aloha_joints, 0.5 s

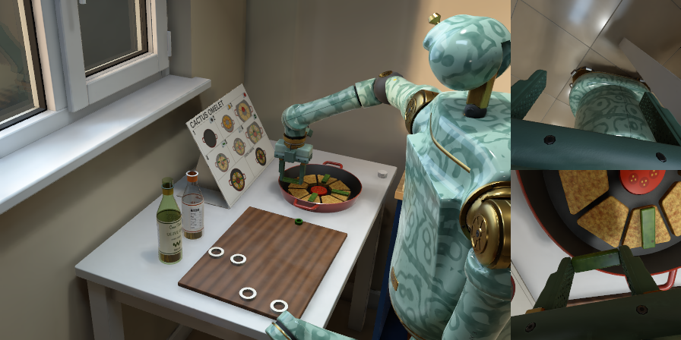R joints 17 85 -36 82 109 -76 -55, 349 -608 839, 0 -1 -100, -94 33 0, 54. L joints 7 -2 -12 98 40 -122 53, 377 165 709, 0 0 -100, 0 -100 0, 110. Torso joints 336. Base. Camera 442 931 1662, 1 -89 -46, -100 -4 4
[0.126, -0.041, -0.203, 1.705, 0.694, -2.128, 0.931, 1.00, 0.300, 1.475, -0.622, 1.423, 1.900, -1.324, -0.958, 0.49, 0.336, 0.000, 0.000, 0.000]

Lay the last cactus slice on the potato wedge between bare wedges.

[0.126, -0.041, -0.203, 1.704, 0.694, -2.128, 0.931, 1.00, 0.267, 1.414, -0.615, 1.103, 1.991, -1.276, -1.270, 0.49, 0.336, 0.000, 0.000, 0.000]
